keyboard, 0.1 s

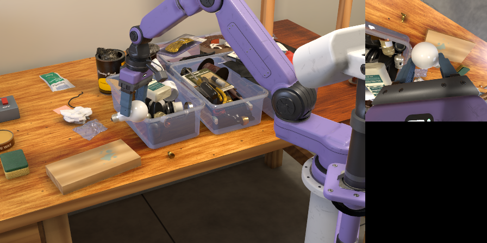R -154 710 1310, -17 99 -1, -49 -9 -87, 60. Camera 876, -1 50 86, 100 2 0

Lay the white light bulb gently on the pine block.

> a20 f5 s12 e1 j1 x7
